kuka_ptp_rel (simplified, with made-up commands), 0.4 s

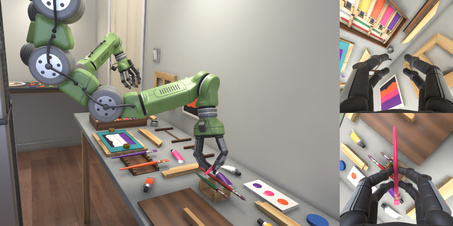R joints 17 -8 49 68 27 -131 -105, 469 -407 87, -4 -34 -94, -64 73 -23, 5, tips 18 -11 146, 18 10 146, -18 10 146, -18 -12 146. L joints 32 -18 70 74 75 -137 -114, 506 354 229, 44 -16 -88, 76 60 27, 33, tips 19 24 146, 18 -25 146, -18 -24 147, -18 24 146. Torso joints 745. Base. Camera 4 -924 419, 49 84 -25, 87 -49 7

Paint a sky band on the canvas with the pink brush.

R: PTP_REL {A1 -9.14, A2 -14.03, A3 12.80, A4 -0.28, A5 10.83, A6 -11.43, A7 25.69}
R: GRIP(0.0)
L: PTP_REL {A1 -0.05, A2 0.05, A3 -0.03, A4 -0.03, A5 -0.05, A6 0.02, A7 0.01}
L: GRIP(33.7)
